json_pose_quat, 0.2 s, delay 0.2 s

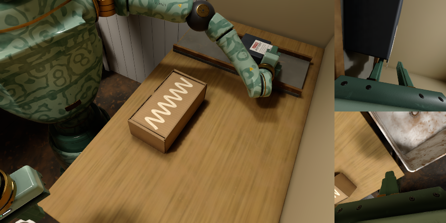R 510 -204 199, 0 5 -100, -8 -100 -5, 0. L 507 668 98, -32 94 -10, -3 10 99, 34. Base. Camera 754 -87 669, -44 40 -81, 67 74 0
{"right": {"position": [0.510, -0.204, 0.199], "rotation": [0.025, -0.999, 0.038, -0.001], "gripper": 0.000}, "left": {"position": [0.507, 0.668, 0.098], "rotation": [0.112, 0.118, -0.734, -0.660], "gripper": 0.034}, "base": [0.000, 0.000, 0.000]}

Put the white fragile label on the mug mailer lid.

{"right": {"position": [0.510, -0.205, 0.199]}, "left": {"position": [0.505, 0.674, 0.097], "rotation": [0.111, 0.118, -0.733, -0.661]}}
